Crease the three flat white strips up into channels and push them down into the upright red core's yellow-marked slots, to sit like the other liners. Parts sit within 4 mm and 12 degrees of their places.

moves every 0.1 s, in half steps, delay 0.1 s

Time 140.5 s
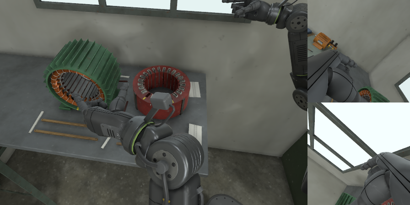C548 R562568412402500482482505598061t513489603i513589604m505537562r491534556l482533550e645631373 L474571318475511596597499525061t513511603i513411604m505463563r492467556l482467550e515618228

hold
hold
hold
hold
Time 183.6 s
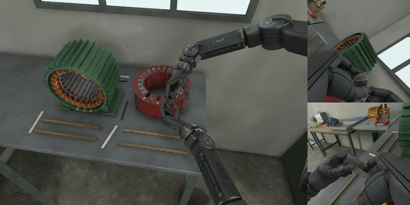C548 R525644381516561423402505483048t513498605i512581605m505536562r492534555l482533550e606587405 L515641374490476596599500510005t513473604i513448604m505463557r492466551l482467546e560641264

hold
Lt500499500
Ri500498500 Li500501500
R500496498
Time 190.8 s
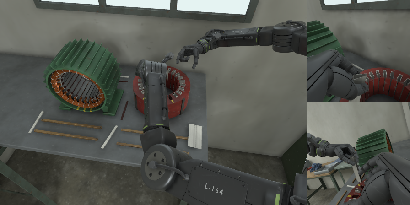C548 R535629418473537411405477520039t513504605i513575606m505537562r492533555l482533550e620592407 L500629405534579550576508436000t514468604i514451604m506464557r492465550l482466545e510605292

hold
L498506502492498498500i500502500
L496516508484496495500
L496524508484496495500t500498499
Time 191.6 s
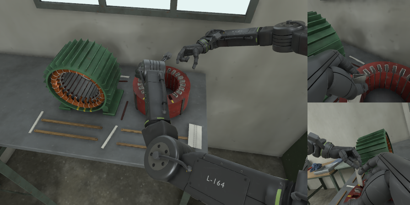C548 R535629418473537411405477520039t513504605i513575606m505537562r492533555l482533550e620592407 L499635407535582545578501437000t514467604i514453604m506464557r492465550l482466545e512603296

L502508504
L502506506502500500500
L500502504504500498500
L498502498508500494500
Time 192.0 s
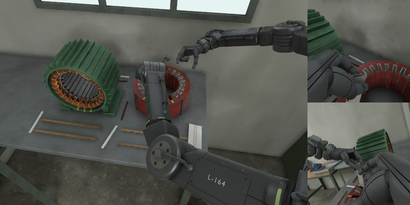C548 R535629418473537411405477520039t513504605i513575606m505537562r492533555l482533550e620592407 L499636408535582545578502437000t514467604i514453604m506464557r492465550l482466545e513603297

L495502490512500493500
L493502484517500491500
L491504479519500489500e492518471
L489508477521500487500e492520467
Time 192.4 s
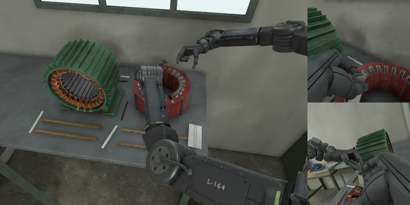C548 R535629418473537411405477520039t513504605i513575606m505537562r492533555l482533550e620592407 L498637407538577550578503437000t514467604i514453604m506464557r492465550l482466545e513605296

L489510475521500487500e494520468
Le497516478
L497502488508500494500
hold
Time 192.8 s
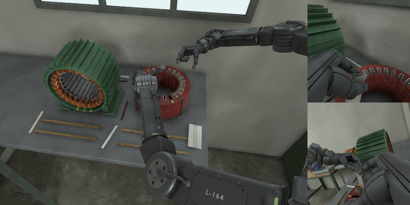C548 R535629418473537411405477520039t513504605i513575606m505537562r492533555l482533550e620592407 L497638404543570558578504438000t514467604i514453604m506464557r492465550l482466545e511609290

hold
hold
L497510488508498496500
L493522480512498495500
L495536480
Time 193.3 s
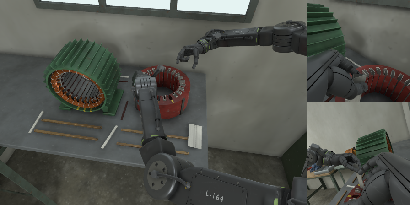C548 R535629418473537411405477520039t513504605i513575606m505537562r492533555l482533550e620592407 L496639404543567560578504438000t514467604i514453604m506464557r492465550l482466545e511611288

L499548486
L500554492
L502558496
L502552496498500502500
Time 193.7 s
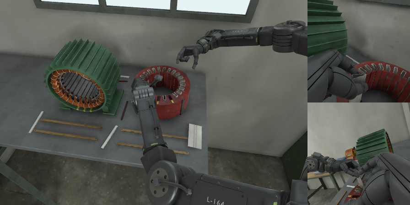C548 R535629418473537411405477520039t513504605i513575606m505537562r492533555l482533550e620592407 L496645402544565562579505439000t514467604i514453604m506464557r492465550l482466545e513613287

L502544496t500499500i500501500
L500528496
Lt500501500i500499500
Lt500502500
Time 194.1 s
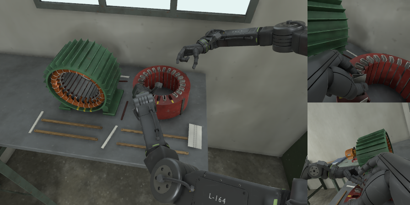C548 R535629418473537411405477520039t513504605i513575606m505537562r492533555l482533550e620592407 L496653402544565562579505438000t514467604i514453604m506464557r492465550l482466545e515614289

Lt500503500i500498500
Lt500503500i500497500
hold
Lt500502500i500499500
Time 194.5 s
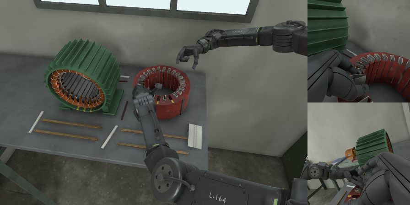C548 R535629418473537411405477520039t513504605i513575606m505537562r492533555l482533550e620592407 L496654402544566562579505438001t514470604i514450604m506464557r492465550l482466545e515614289

Li500501500
hold
hold
Lt500499499
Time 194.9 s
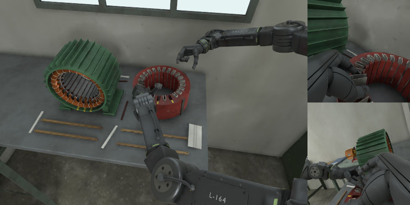C548 R535629418473537411405477520039t513504605i513575606m505537562r492533555l482533550e620592407 L496654402544566562579505438002t514472604i514450604m506464557r492465550l482466545e515614289

Lt500499500
hold
Lt500499500
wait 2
L501498488
L501498482t500499500
L503500476
L505500474
L505498476
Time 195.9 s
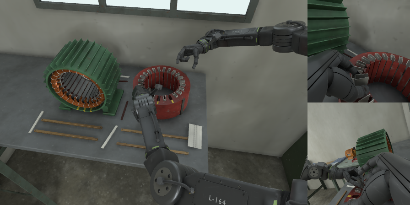C548 R535629418473537411405477520039t513504605i513575606m505537562r492533555l482533550e620592407 L496654400544566562579505439002t514471604i514450604m506464557r492465550l482466545e515615286

L507496480
Li500503499
L503498490i500506498
L496498498i500508498
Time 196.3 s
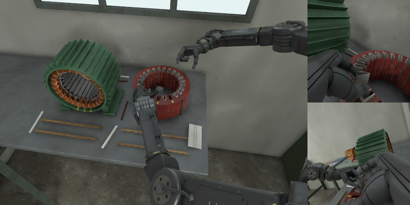C548 R535629418473537411405477520039t513504605i513575606m505537562r492533555l482533550e620592407 L496654398544566562579505438004t514471604i513445605m506464557r492465550l482466545e514617284

L490494505i501509498
L490484507i501510497
L494476508e489478515
L498476504i501506498e491482510
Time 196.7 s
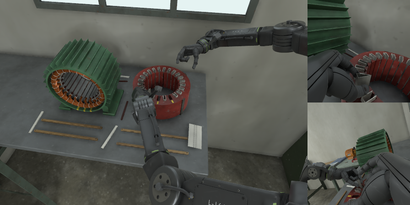C548 R535629418473537411405477520039t513504605i513575606m505537562r492533555l482533550e620592407 L495653399544565562579505438001t514471604i513451604m506464557r492465550l482466545e514615286

Le494488506
hold
Li500501499
hold
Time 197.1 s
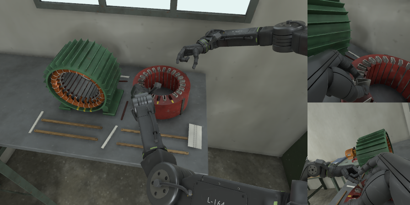C548 R535629418473537411405477520039t513504605i513575606m505537562r492533555l482533550e620592407 L495651400544566562579505438000t514471604i514454603m506464557r492465550l482466545e513613286

hold
Li499500500
Lt500499499i499499500
Li499499501
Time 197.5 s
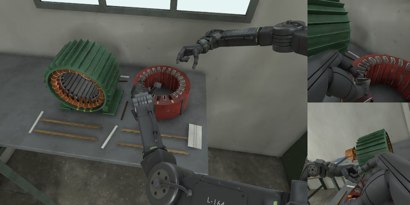C548 R535629418473537411405477520039t513504605i513575606m505537562r492533555l482533550e620592407 L495651400544566562579505438000t514471604i514453603m506464557r492465550l482466545e513613286

hold
hold
Li499500500
hold
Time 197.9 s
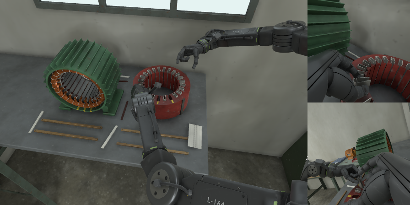C548 R535629418473537411405477520039t513504605i513575606m505537562r492533555l482533550e620592407 L495651400544566562579505438001t514471604i513451604m506464557r492465550l482466545e513613286

hold
hold
Li500501500
Lt500506500i499496500m500500501r500500501l500500501
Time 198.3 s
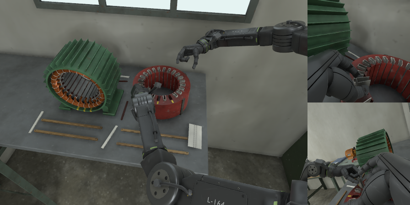C548 R535629418473537411405477520039t513504605i513575606m505537562r492533555l482533550e620592407 L495651400544566562579505438002t514471604i513451604m506464557r492465550l482466545e513613286

Lt499508500i499493500m500500502r500501502
Lt499508501i499491501r500501504l500500502
Lt499504501m500500502r500501503l500500502
L500492496i500497501m500500502l500500502
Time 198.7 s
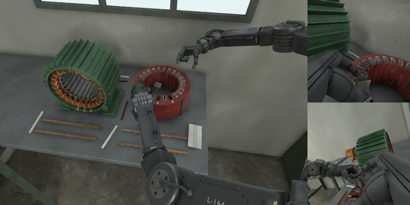C548 R535629418473537411405477520039t513504605i513575606m505537562r492533555l482533550e620592407 L495651400544566562579505438013t513479604i512443605m506464559r492466553l482467547e513613286

L500482496r500500502l501501503
L500472496m500500502
L502468496
L502472498m500500502
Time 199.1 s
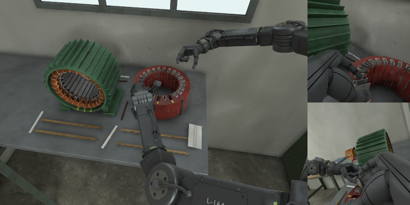C548 R535629418473537411405477520039t513504605i513575606m505537562r492533555l482533550e620592407 L494648400544566562579505439014t513479605i513441605m506464561r492466556l482468550e512613285

hold
L502490498
hold
hold
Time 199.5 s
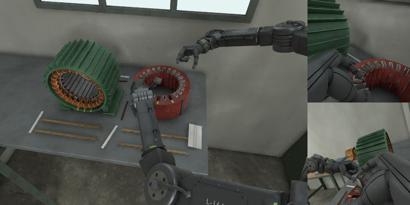C548 R535629418473537411405477520039t513504605i513575606m505537562r492533555l482533550e620592407 L495646400544566562579505438014t513479605i513441605m506464562r492466556l482468550e512613285

hold
Lt500495500i500505500
hold
Lt500495500i500506500
Lt500495500i501506500
Lt500495500i501506500
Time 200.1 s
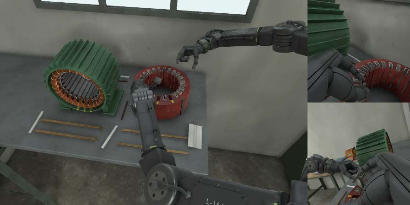C548 R535629418473537411405477520039t513504605i513575606m505537562r492533555l482533550e620592407 L495646400544566562579505438007t513475605i513446606m506464562r492466556l482468550e512613285

Lt500495500i501506500
Lt500495500i500506500
Lt500495500i501506500
Lt500495500i501505499
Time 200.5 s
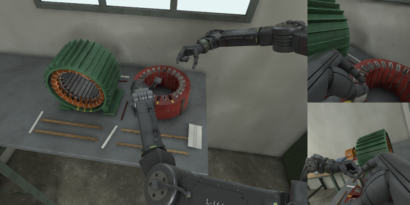C548 R535629418473537411405477520039t513504605i513575606m505537562r492533555l482533550e620592407 L495646400544566562579505438000t513469605i514453606m506464562r492466556l482468550e512613285

hold
L502502496t500494498i501507498m500500499r500500499l500500499
L502512496t500491497i501509497m500500497r500500497l500500498
L502522496t500495498i500506498
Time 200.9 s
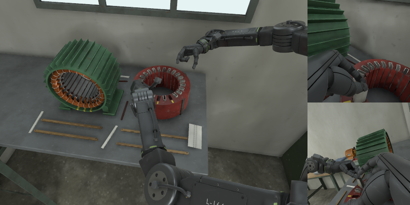C548 R535629418473537411405477520039t513504605i513575606m505537562r492533555l482533550e620592407 L495646400544566562579505438000t513466605i514456606m506464562r492466556l482468550e512613285

L500528496i501506498m500500497l500500498
L500530496m500500498r500500498
L500530496m500500498l500499498
L500528496
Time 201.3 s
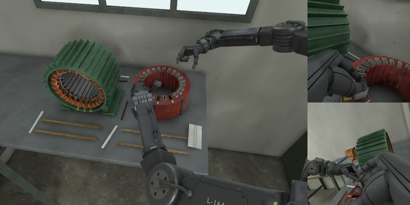C548 R535629418473537411405477520039t513504605i513575606m505537562r492533555l482533550e620592407 L495650400544565562579505438000t512466605i514457605m506464559r492466553l482467548e513613286

L500524496i501505498r499499499
L500518496
L500514494t500496498
L500508492
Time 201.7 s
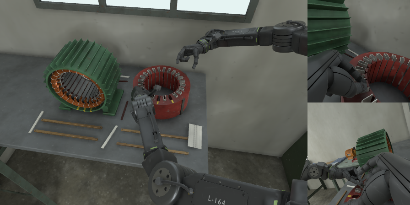C548 R535629418473537411405477520039t513504605i513575606m505537562r492533555l482533550e620592407 L494655400544565562579505438000t512466605i515457605m506464558r491465551l482467546e514614287

L498504492i500504498
L498502492t500494498i501507498
Lt500485494i502515493
Lt502478490i504522489m500499498r500499498l500499499
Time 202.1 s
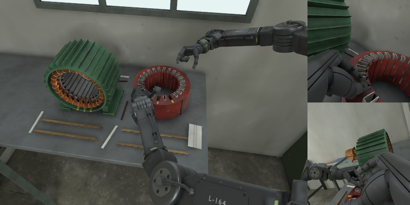C548 R536629418473537411405477520039t513504605i513575606m505537562r492533555l482533550e620592407 L494655399544565562579505438000t514466604i515457605m506464557r491465551l482467546e514614287

Li503523488m500500497l500499498
Li504522489
Lm500500498r500499498l500499498
R500498494 L500500494m500499498r500499498
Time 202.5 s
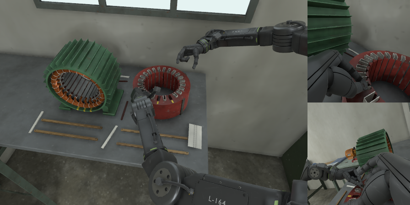C548 R535629418473537411405477520039t513504605i513575606m505537562r492533555l482533550e620592407 L494655399544565562579505438000t514465604i515459605m506464555r491464549l482466544e514614287

R503506480504504502500 L500492494t501478490
R506514458510508507500 L500482494r500500499l500500499
R512526431516512509500 L500462496t501481491i503519490m500499499r500500498l500500499
R517536409521516511500 L502448494t502488495i502512495m500500498
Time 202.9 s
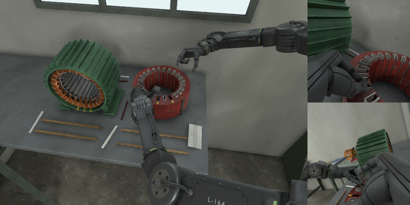C548 R536631414470539413406474522039t513504605i513575606m505537562r492533555l482533550e623593407 L494654399544566561579505438000t511465604i515459605m506462553r491464547l481465543e513614286

R522546393526518509500 L505454488508496498500t503493497i502506497m500501500r500500501l500500501
R523554385530520508500 L507470478516490495500t502505499i500494500m500501505r500501504l501502502
R523560383532520504500 L508486460527484491500t501513500i499486501m500501507r500502507l501502506
R521566383532520498500 L509490442533480488500t500514500i498485501r500501504l501502506
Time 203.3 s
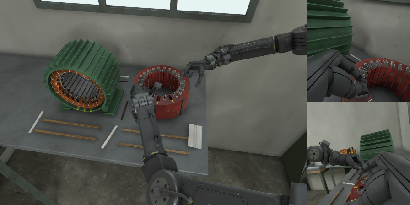C548 R538639398459549423410466527039t513504605i513575606m505537562r492533555l482533550e638595406 L494647398543562566581507441000t512466603i516456605m506463555r492465549l482466544e513615283

R518572389535518492500 L514492427537478486500t500510501i498489501m499500505
R518576395535516484500 L515490417539478486500i499496500m499500504r500500502l500500503
R515576405535512478500 L517490411539476488500
R515576415534508472500 L517490407539476488500t500499500m500500502
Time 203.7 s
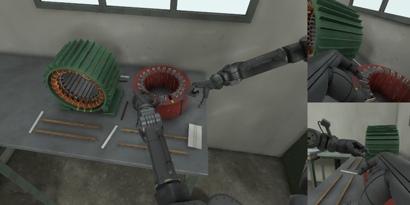C548 R541652381454564438411465529039t513504605i513575606m505537562r492533555l482533550e647599403 L496646387538544581588511453012t512478604i513443606m505464561r492466553l482467550e521627270

R514570427532502470500 L517492405539476488500i499500500r500500502
R516564439530498468500 L518492403539476486500
R517554451528494468500 L518490403539476486500
R518542461524492469500 L518490403539476486500r500501501
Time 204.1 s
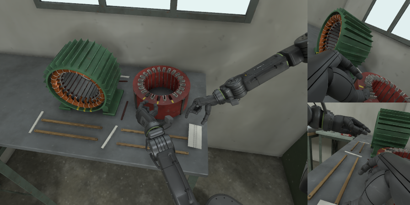C548 R544665369468582453406477525039t513504605i513575606m505537562r492533555l482533550e641598404 L499643370527521594594513470012t512477604i512443606m505464562r492466555l482467550e539638254

R518530471520492473500 L518490403539476486500
R515522481513492479500 L519490405539476486500
R511512489509494486500 L519490407541476488500
R506506494504496492500 L521490409541476488500
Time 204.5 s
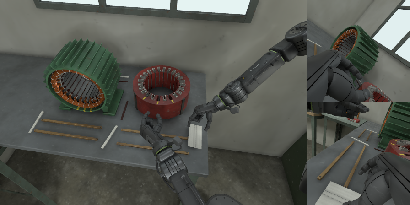C548 R547669366479589459403486519039t513504605i513575606m505537562r492533555l482533550e635594407 L501641357516502599598511483012t512477604i512443606m505464562r492467556l482467550e550640246

L519492413541476488500
L519492419539476486500
R500498498 L516494431537476486500t500499501
L513494443533478488500
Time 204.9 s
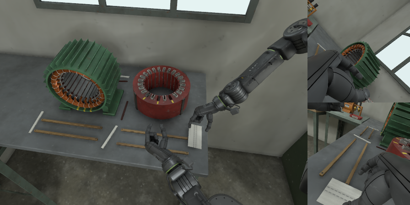C548 R547670365482590460402488518039t513504605i513575606m505537562r492533555l482533550e633592408 L504639343503480598600507499012t512477604i512443606m505464562r492467556l482467550e562640239

L510496461529482492500
L507498474522486493500
L505500486
hold
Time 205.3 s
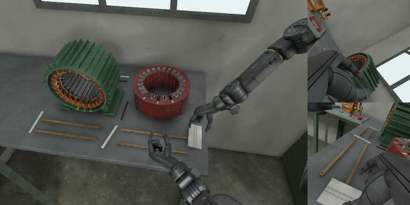C548 R547670365482590460402488518039t513504605i513575606m505537562r492533555l482533550e632592408 L505638337492466594600501509011t512476605i512443606m505464562r492467556l482467550e569640238

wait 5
L500500500
hold
hold
hold
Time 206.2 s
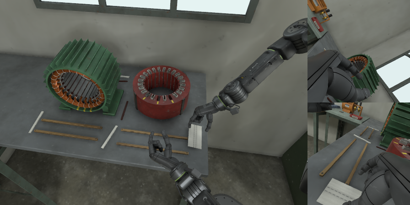C548 R547670365482590460402488518039t513504605i513575606m505537562r492533555l482533550e632592408 L505638337491464593599500510011t512476605i512443606m505464562r492467556l482467550e570640238

R498522498500498502500
R496544498500496504500
R496556498
R498554498
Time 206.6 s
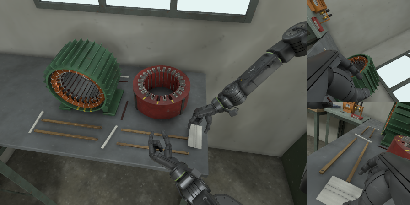C548 R547674365481590460402487517039t513504605i513575606m505537562r492533555l482533550e632595407 L505638337491464593599500510011t512476605i512443606m505464562r492467556l482467550e570640238

R500542498
R502532498
R502520496
R500512498
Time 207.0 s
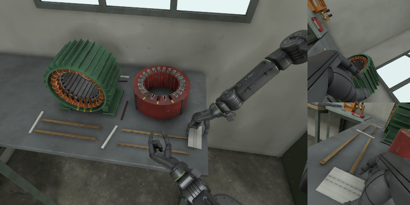C548 R546681365481590460402487516039t513504605i513575606m505537562r492533555l482533550e632601404 L505638337491464593599500510011t512476605i512443606m505464562r492467556l482467550e570640238

R500506498
hold
Rt499500500
Rt499503500i500498500
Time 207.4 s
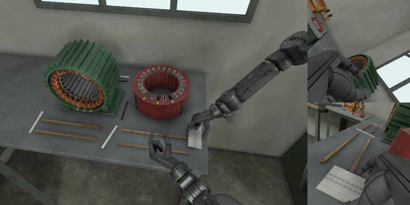C548 R547682365481590460402487516039t514504605i513575606m505537562r492533555l482533550e632602403 L505638337491464593599500510011t512476605i512443606m505464562r492467556l482467550e570640238

Rt499505500i500496500
hold
Rt499505500i500496500
Rt499505500i500496500
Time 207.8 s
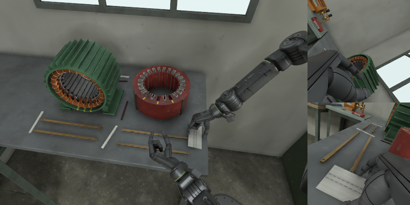C548 R547682365482590460402487516036t514505604i513571606m505537562r492533555l482533550e632602404 L505638337491464593599500510011t512476605i512443606m505464562r492467556l482467550e570640238

Ri500496500
Rt498505500i500496500
Rt498505500i500495500
Rt498505500i500495500
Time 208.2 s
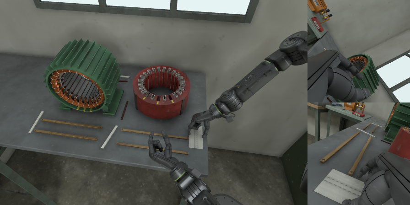C548 R547682365482590460402487516032t515507604i513567606m505537562r492533555l482533550e632602403 L505638337491464593599500510011t512476605i512443606m505464562r492467556l482467550e570640238

Rt498505500i500494500
Rt498506500i500494500
Ri500494500
Rt498505500i500494500
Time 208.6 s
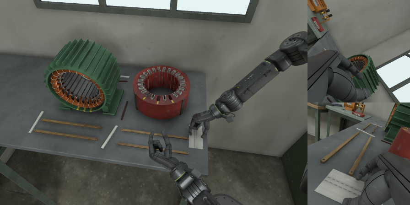C548 R547682365482590460402487516026t515510604i513560606m505537562r492533555l482533550e632602403 L505638337491464593599500510011t512476605i512443606m505464562r492467556l482467550e570640238

Rt498500500i500494500
Ri500494500
Ri500494500
Ri501494500
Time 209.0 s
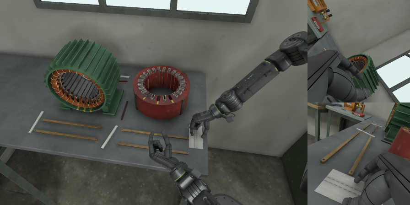C548 R546682365481590460402487516022t515509604i513552606m505537562r492533555l482533550e632602403 L505638337491464593599500510011t512476605i512443606m505464562r492467556l482467550e570640238

Ri501493500 L502498498
Ri501493500
Ri501493499
Rt498506500i500496498r500501500l500500499
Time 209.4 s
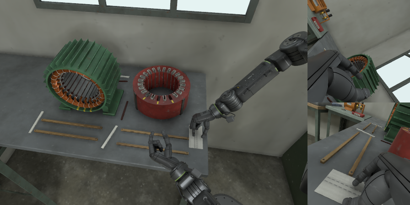C548 R547682365481590460402487516019t515510604i514546606m505537562r492533555l482533550e632602403 L505638337491464593599500510011t512476605i512443606m505464562r492467556l482467550e570640238

Rt498507500i500497498m500500498r500501498l500500498
Rm500500497r500500498
Rr500500497l501500498
Rm500500497l501500498
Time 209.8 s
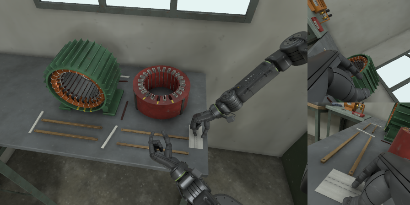C548 R547682365481590460402487516015t515511605i514541604m505537560r492534554l482533548e632602403 L505638337491464593599500510011t512476605i512443606m505464562r492467556l482467550e570640238

hold
Rr500501499l500501499
Rm500500499
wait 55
R498492500i500501500
R498484498t498507500i499505501m500500501r499500501l500499501
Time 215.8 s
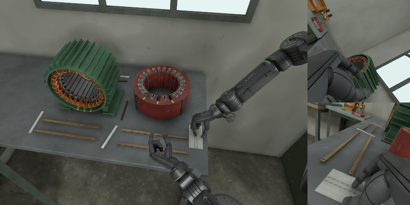C548 R547682365482590460402487516015t514511605i514541604m505537557r492535551l482534547e632602403 L505638337491464593599500510011t512476605i512443606m505464562r492467556l482467550e570640238

R498474498506498494500t498505500i498515502m500500504r500499502l500500501
R498470494513496485500t500499500i498525502m500500502r500498503
R498468494517494477500t501492499i499528500m500500502r500499503l500500501
R500470496517494475500t501489499i500521499m500500502l500500501
